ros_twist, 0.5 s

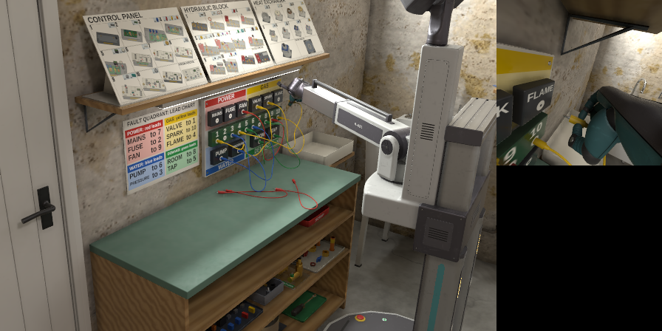R 752 -487 318, 44 -31 -84, -5 -95 32, 0, tips 18 35 105, 19 57 103, 7 32 70, -8 29 64, -18 31 57. Base. Camera -420 1893 1027, 48 -80 -37, -85 -52 2

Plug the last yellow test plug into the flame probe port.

twist: {linear: {x: 0.060, y: -0.010, z: -0.003}, angular: {x: -0.02, y: -0.01, z: -0.06}}
gripper: {position: 0.000}
thumb: {thumb_x: 0.000, thumb_y: -0.006, thumb_z: 0.002}
index: {index_x: 0.000, index_y: 0.005, index_z: 0.002}
middle: {middle_x: 0.000, middle_y: 0.000, middle_z: 0.002}
ring: {ring_x: 0.000, ring_y: 0.000, ring_z: 0.000}
little: {little_x: 0.001, little_y: 0.000, little_z: 0.002}
cmd_vel: {linear: {x: 0.000, y: 0.000}, angular: {z: 0.000}}
